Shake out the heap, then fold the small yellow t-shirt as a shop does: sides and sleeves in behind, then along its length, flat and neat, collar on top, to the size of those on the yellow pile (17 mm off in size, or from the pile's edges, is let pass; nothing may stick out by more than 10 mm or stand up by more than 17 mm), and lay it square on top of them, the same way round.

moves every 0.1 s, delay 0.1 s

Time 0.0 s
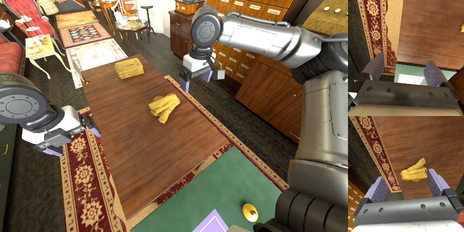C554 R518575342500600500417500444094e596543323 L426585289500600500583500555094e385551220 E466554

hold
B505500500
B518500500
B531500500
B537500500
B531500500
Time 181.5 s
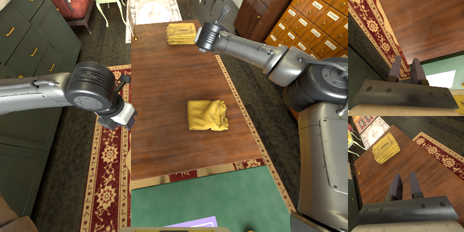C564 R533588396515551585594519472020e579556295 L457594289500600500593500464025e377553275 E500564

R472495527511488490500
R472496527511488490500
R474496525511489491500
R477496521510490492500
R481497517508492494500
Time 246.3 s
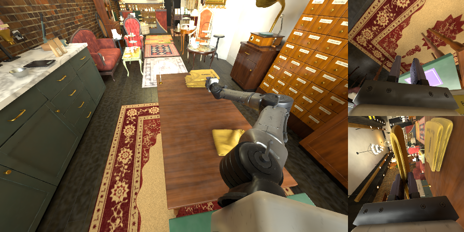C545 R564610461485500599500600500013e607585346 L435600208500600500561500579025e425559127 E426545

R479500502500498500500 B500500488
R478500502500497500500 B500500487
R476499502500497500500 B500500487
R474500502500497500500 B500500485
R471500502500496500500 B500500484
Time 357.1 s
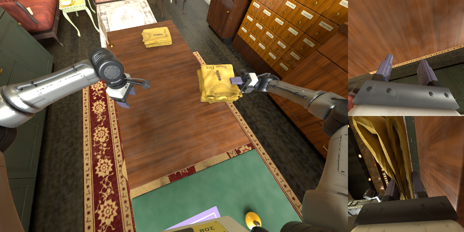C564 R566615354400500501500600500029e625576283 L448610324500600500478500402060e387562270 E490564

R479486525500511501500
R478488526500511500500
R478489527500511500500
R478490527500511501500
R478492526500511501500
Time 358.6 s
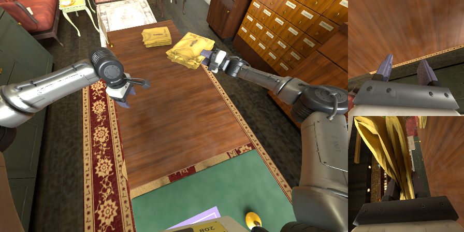C564 R530604391417500556500600500029e605581297 L448609324500600500478500402060e387562270 E490564

R475499521500511501500
R475499521501510501500
R476499521501510500500
R476499521501509500500
R477499520500509501500
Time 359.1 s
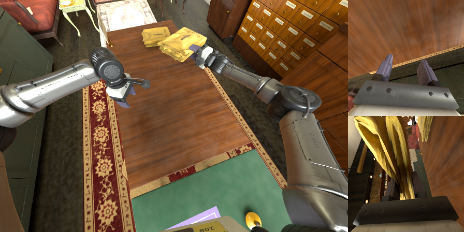C564 R519604401427500568500600500029e594587301 L448609324500600500478500402060e387562270 E490564

R479500518500508501500
R481500516500507500500
R484500514501506500500
R486499512501506500500
R488500510501505501500
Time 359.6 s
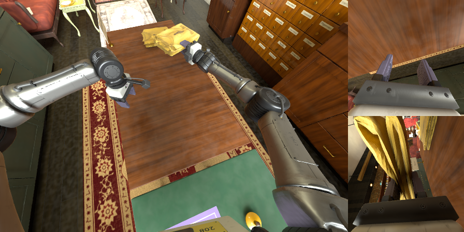C564 R508604411437500578500600500029e577595305 L448609324500600500478500402060e387562270 E490564

R489500509500504501500
R491500507500503500500
R494499505500502500500
R497500503
hold
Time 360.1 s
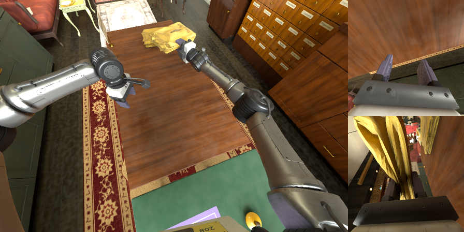C564 R503604414442500581500600500029e569596305 L448609324500600500478500402060e387562270 E490564

hold
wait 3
R500498501
hold
hold
hold
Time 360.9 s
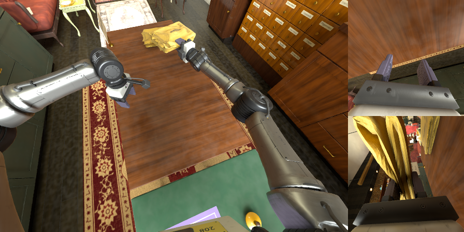C564 R503604415442500581500600500029e569596305 L448609324500600500478500402060e387562270 E490564

hold
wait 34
R498499500501502500500
R496499500501505500500
R493500500501507501500
R493500500501509501500
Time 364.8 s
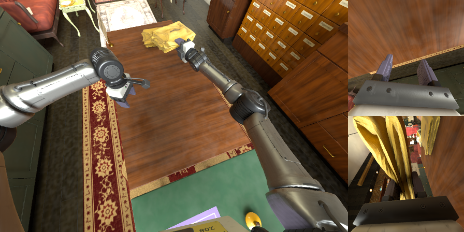C564 R502604415446500584500600500029e565602304 L448609324500600500478500402060e386562270 E490564

R493500501501511500500
R493500501501512500500
R493501501501512500500
R493500501500512501500
R492500501500512501500
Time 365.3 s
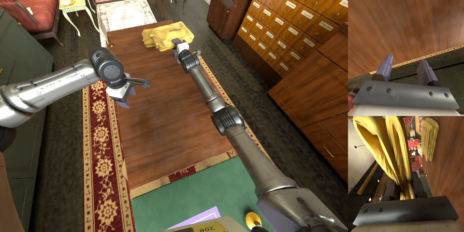C564 R499604415462500593500600501029e545615297 L448609324500600500478500402060e387562270 E490564

R492499500501512500500
R493500500501510500500
R494500500501507500500
R496499500501504500500
hold
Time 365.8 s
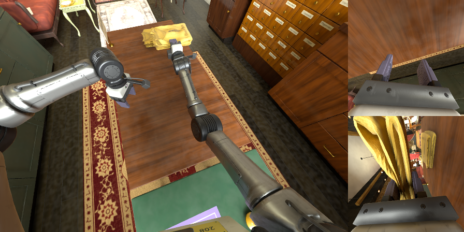C564 R496604415478500598500600500029e528614292 L448609324500600500478500402060e387562270 E490564

hold
R500498500
hold
hold
hold
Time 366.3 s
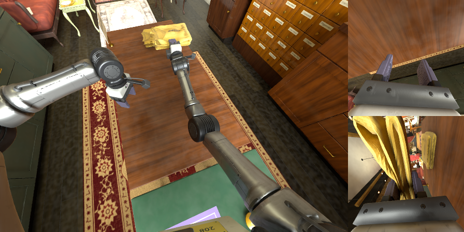C564 R495604415479500598500600500029e527614292 L448609324500600500478500402060e387562270 E490564

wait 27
Re504500501
Re509501503
Re513502504
Re515502505
Re516500505
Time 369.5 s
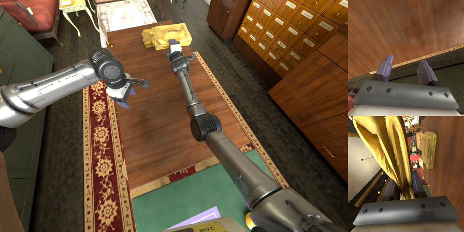C564 R495604415479500598500600500029e532614293 L448610324500600500478500402060e387562270 E490564

Re516499506
Re517498506
Re517497507
Re517495507
Re518493508
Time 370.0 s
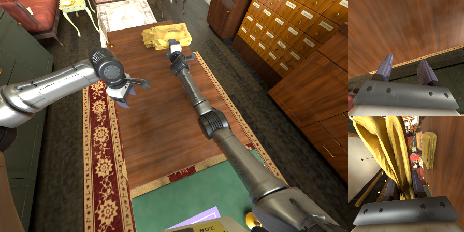C564 R495604415479499598500600501029e540613297 L448610324500600500478500402060e386562270 E490564

Re518491508
Re517490508
Re516489508
Re515487509
Re514485509
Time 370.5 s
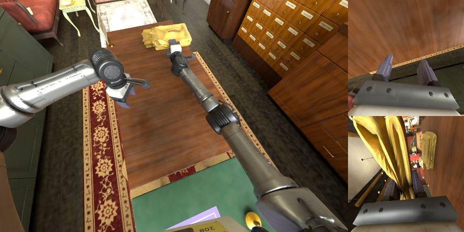C564 R495604415479499598500600501029e549608301 L448610324500600500478500402060e387562270 E490564

R501498501e513484508
Re512483508
R500499500e510481508
Re509480507
Re506480507
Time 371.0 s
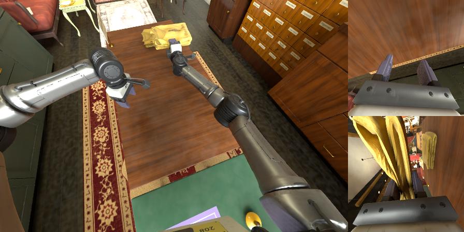C564 R495604415479499598500600501029e554598305 L448610324500600500478500402060e386562270 E490564

Re504479507
Re503477506
Re501479505
Re500479504
Re496478505
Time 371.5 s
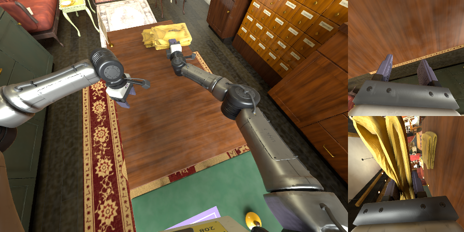C564 R495604415479499598500600501029e556588308 L448610324500600500478500402060e387562270 E490564

R500499500e497480503
Re497488502
hold
hold
hold
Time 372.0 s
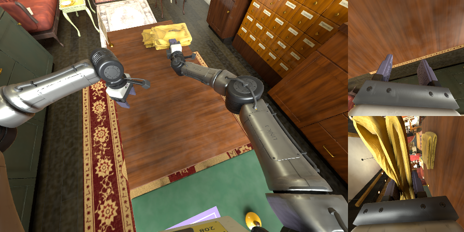C564 R495604415479500598500600500029e555582309 L448610324500600500478500402060e387562270 E490564

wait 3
R502499500 B500500501
R504499500500501500500 B500500502
R506499501 B500500503
R507500501501501500500 B500500505
R509500501501501500500 B500500506
